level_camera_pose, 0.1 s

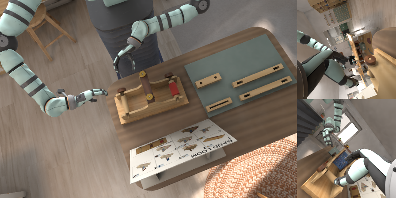R -316 928 314, 49 86 16, 81 -51 28, 60, tips 13 3 105, 18 75 105, 4 76 105. L -208 949 452, 8 42 -91, 97 17 16, 60, tips 12 -3 105, 18 -75 105, 4 -75 105. Base. Camera 1117, -10 95 30, 99 10 0
R421732329549586516581449528060t500500500i500500500m500500500 L448737363508542409597517516060t500500500i500500500m500500500 B500500500

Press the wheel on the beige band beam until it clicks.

R420730328549586517581448528060 L449736363508541409597517516060
